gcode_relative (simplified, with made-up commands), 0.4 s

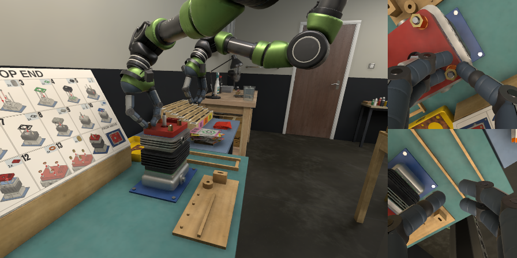R 538 -266 248, 0 0 -100, -43 -90 0, 15, tips 0 -16 145, 12 15 147, -12 15 146. L 575 -8 210, -30 1 -95, 54 83 -16, 7, tips 0 13 146, 12 -8 147, -12 -14 147. Base. Camera 252 468 354, 35 -90 -27, -93 -37 4

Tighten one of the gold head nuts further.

T1 G91 G1 X0.0 Y0.0 Z0.0 A0.0 B0.0 C0.0 S14.7
T2 G91 G1 X0.0 Y0.0 Z0.0 A0.0 B0.0 C0.0 S0.0
T2 M100 (thumb) 0.0 -36.3 -23.3
T2 M100 (index) 0.0 25.6 -16.5
T2 M100 (middle) 0.0 28.9 -15.0
